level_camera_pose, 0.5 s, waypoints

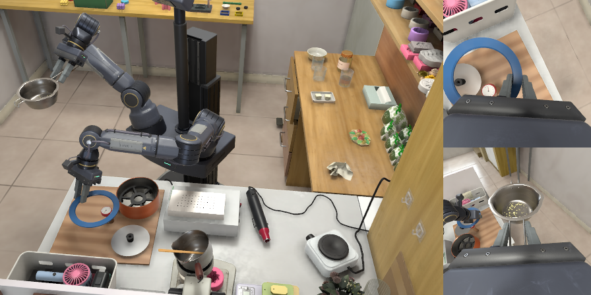R -567 752 1256, -42 61 -67, -85 0 53, 33. L -451 1026 928, -24 90 -36, -83 0 56, 20. Base. Camera 1165, 2 65 76, 100 -3 0
R358688564458561433415500553033 L387756482476590464417500556020 B500500500

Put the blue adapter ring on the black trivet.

R358688564458561433415500553023 L414758512477591465417500556011
